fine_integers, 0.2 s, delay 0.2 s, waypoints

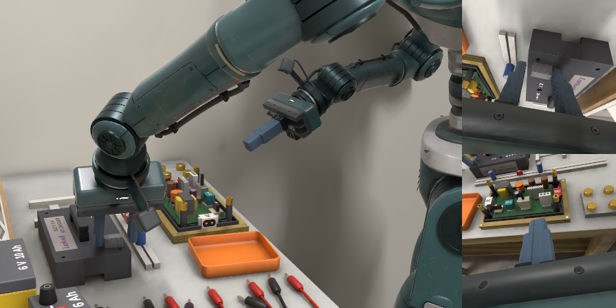R 364 26 99, 55 69 -47, 79 -62 1, 0. L 421 401 60, 31 -38 -87, 77 64 0, 34. Base. Camera -40 1138 451, 35 -89 -30, -93 -38 3
36360,2602,9947,-21256,-10375,-12886,0,42110,40104,6011,11310,24132,-3002,3447,0,0,0

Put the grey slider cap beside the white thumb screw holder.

36355,2592,9951,-21251,-10430,-12856,10,41969,40261,5990,10657,22722,-3755,3447,-59,39,3
